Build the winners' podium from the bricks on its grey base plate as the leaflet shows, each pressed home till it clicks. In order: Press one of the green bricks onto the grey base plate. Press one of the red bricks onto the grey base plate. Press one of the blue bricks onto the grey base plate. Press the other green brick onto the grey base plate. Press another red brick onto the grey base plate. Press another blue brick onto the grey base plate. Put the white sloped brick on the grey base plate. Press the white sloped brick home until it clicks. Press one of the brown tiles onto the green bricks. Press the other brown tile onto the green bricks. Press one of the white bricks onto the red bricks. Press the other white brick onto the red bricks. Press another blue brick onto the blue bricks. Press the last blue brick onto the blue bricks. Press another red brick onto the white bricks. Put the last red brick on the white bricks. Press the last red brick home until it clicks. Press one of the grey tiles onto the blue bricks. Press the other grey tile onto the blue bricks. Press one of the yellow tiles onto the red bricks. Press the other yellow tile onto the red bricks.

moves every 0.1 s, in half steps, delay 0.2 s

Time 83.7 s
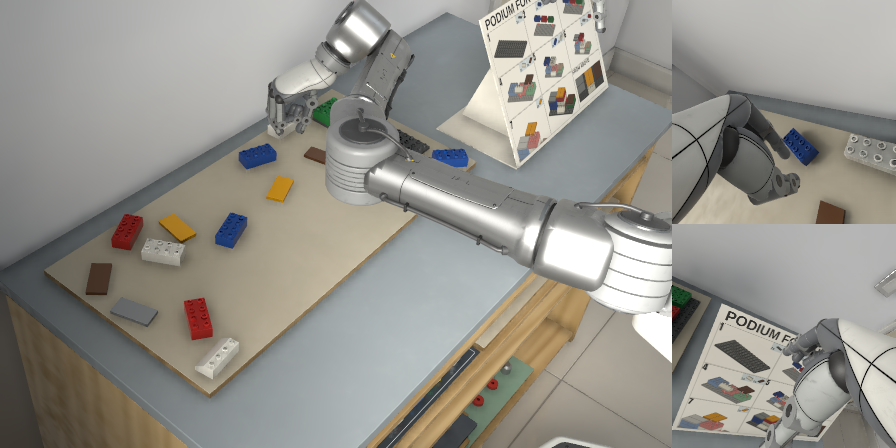C542 R625669596500600500446500584104t509490633i525612635m507613635r489613631e717653589 L500722564500600499595500530008t516468634i517434635m507453580r489456571e528676482

Lt501496500i501505500
Li501505500
Lt501496500i501505500
Li500505500
Lt500496501
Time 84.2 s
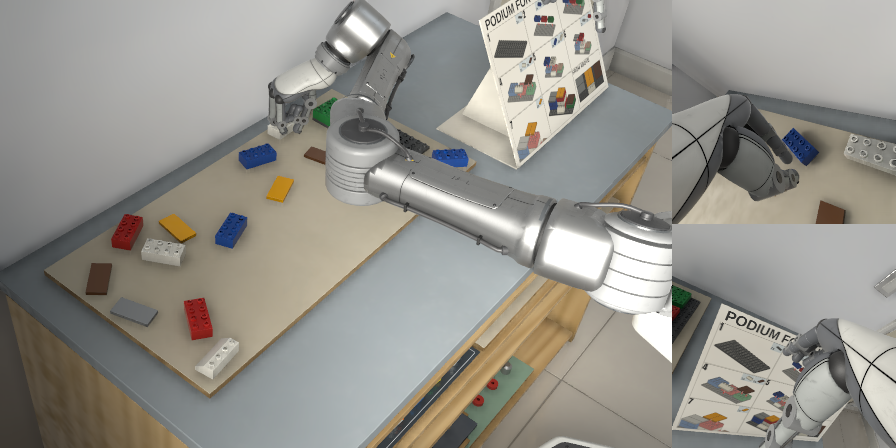C542 R625669596500600500446500584104t509490633i525612635m507613635r489613631e717653589 L500722564500600499595500530000t516464634i518441636m507453580r489456571e528676482

L497496497500498500500t500500501i499496500
L474490493500488500500t500504500i499490500
L449486489501478502500t499508500i498484501
L443502490501472502500t499510499i499486499
L447524490502472499500t498511500i499488499
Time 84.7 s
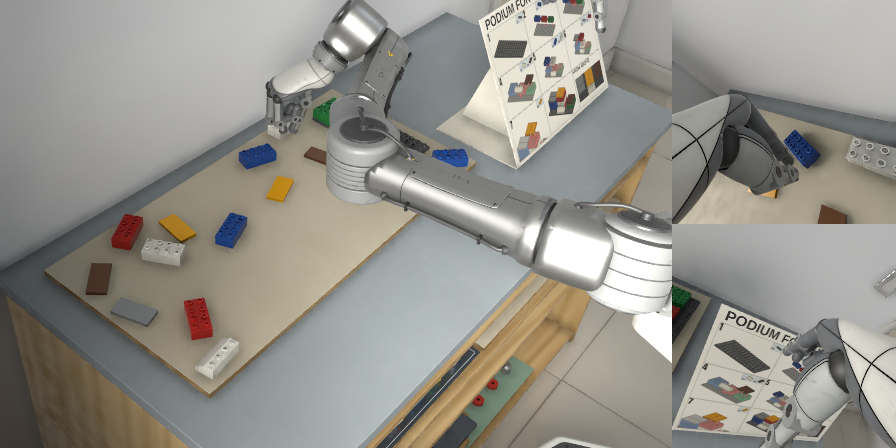C542 R625669596500600500446500584104t509490633i525612635m507613635r489613631e717653589 L496721564500600499593500536001t516463635i517439637m507453580r489456571e529676484

L465536492502476499500t498511500i500489499
L485536493501482502500t498511500i500489500
L499522496t498511500i500489500
L501506497t498511500i500489500
Lt498511500i500489500
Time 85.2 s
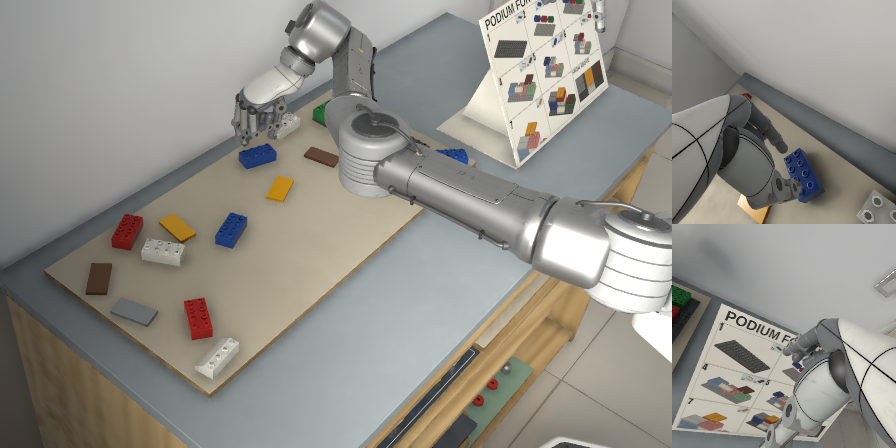C542 R624669596500600500446500584104t509490633i525612635m507613635r489613631e717653589 L486729562500600500584500555027t514479634i516419636m507453580r489456571e533679490

Lt498510500i500490500
Lt499507499
hold
hold
hold
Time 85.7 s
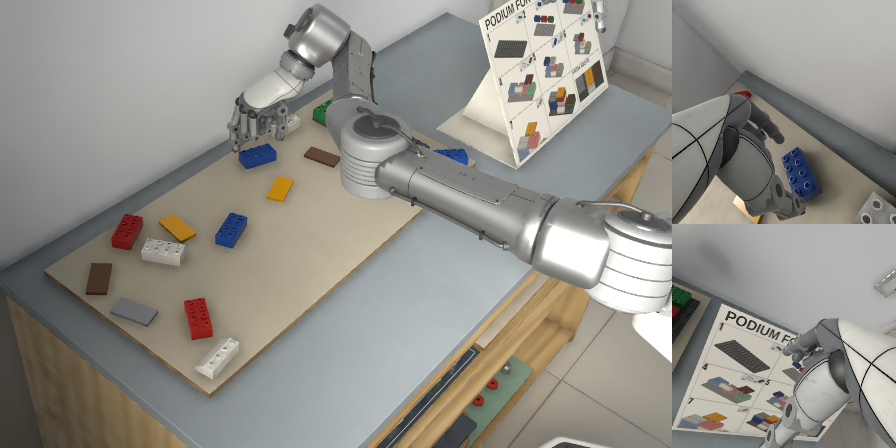C542 R625669596500600500446500584104t509490633i525612635m507613635r489613631e717653589 L486729562500600500584500555050t511494634i516404636m507453580r489456571e533679490

hold
L501514497
L501528497
L501528497
L501516497
